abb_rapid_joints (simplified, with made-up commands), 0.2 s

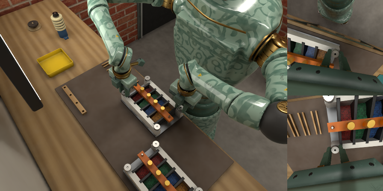R joints 113 30 -110 109 -111 88 -136, 465 -113 889, 0 0 -100, -12 99 0, 24. L joints 117 28 -113 134 114 -82 132, 338 96 890, 0 0 -100, -10 100 0, 24. Torso joints 253. Base. Camera 738 325 1597, -37 -43 -82, -76 65 1
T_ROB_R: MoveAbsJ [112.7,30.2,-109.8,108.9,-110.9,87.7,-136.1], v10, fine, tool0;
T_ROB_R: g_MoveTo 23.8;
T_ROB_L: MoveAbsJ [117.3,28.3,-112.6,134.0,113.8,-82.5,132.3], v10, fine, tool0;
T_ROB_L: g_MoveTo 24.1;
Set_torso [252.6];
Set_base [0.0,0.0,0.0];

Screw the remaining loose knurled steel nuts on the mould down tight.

T_ROB_R: MoveAbsJ [110.4,31.0,-107.1,109.2,-113.3,89.9,-108.7], v60, fine, tool0;
T_ROB_R: g_MoveTo 18.4;
T_ROB_L: MoveAbsJ [114.2,29.2,-109.8,134.1,114.0,-86.3,106.6], v80, fine, tool0;
T_ROB_L: g_MoveTo 18.2;
Set_base [-0.1,-0.1,0.0];
